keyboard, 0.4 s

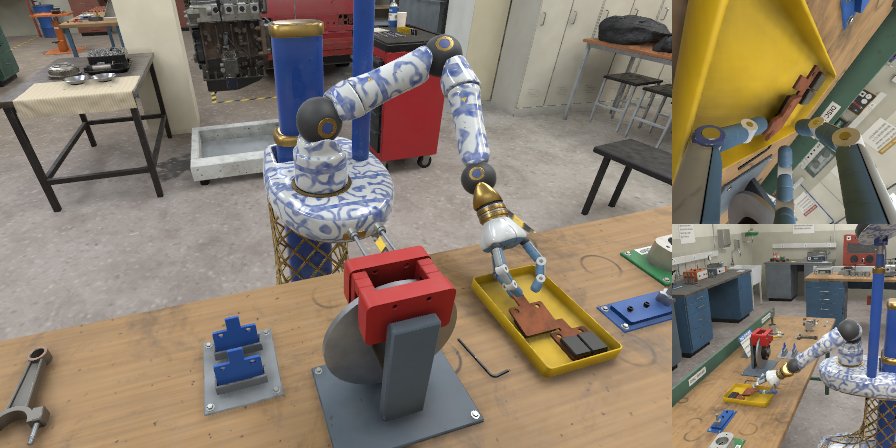R 366 553 573, 22 58 -79, 16 -82 -55, 35, tips 0 -30 146, 20 12 146, -20 13 146. Base. Camera 608, -1 56 83, 100 1 0

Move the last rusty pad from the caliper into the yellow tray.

> a16 r34 w10 i2 x4 thumb 0 5 0 index -8 -5 -3 middle 7 -5 -3
